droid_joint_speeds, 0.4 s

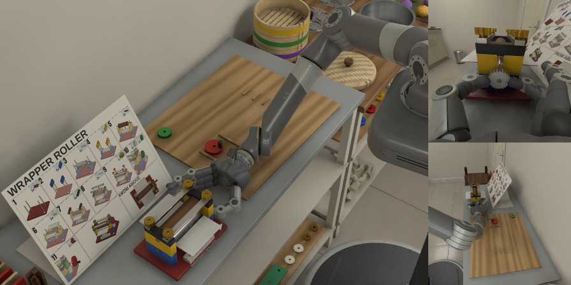R joints 41 106 47 99 39 38 -89, 513 342 52, 15 99 -7, 99 -15 0, 31, tips 0 -30 158, 30 94 176, 0 25 159, -30 94 176. Torso joints 912. Base. Camera -48 1265 1397, 34 -61 -71, -88 -47 -2

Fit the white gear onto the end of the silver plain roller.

[-0.04, 0.03, 0.03, -0.02, 0.02, -0.04, 0.00, 0.90, 0.000, 0.028, -0.016, 0.000, 0.005, -0.003, 0.000, -0.042, -0.033, 0.000, 0.003, -0.001, 0.000, 0.000, 0.000, 0.000]
